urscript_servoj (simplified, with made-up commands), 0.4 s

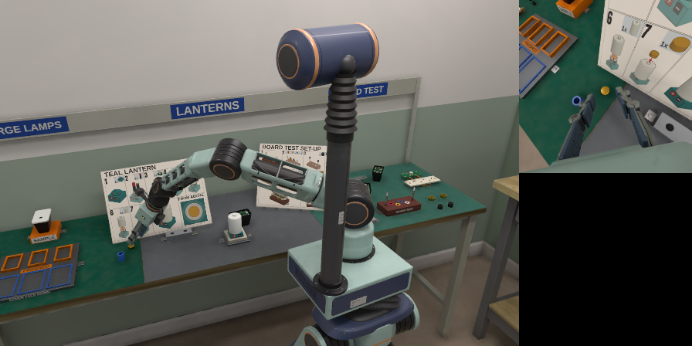R joints -60 66 -31 68 -117 -25 -43, 597 540 63, 40 40 -82, 70 -71 0, 48. Torso joints 378. Base. Camera -757 617 907, 83 -36 -42, -41 -91 -2
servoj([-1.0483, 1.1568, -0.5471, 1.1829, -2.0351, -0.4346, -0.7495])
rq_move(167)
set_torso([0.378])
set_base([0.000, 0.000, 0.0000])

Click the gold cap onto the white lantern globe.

servoj([-1.0262, 1.2941, -0.5879, 0.9980, -2.0537, -0.4756, -0.6495])
rq_move(180)
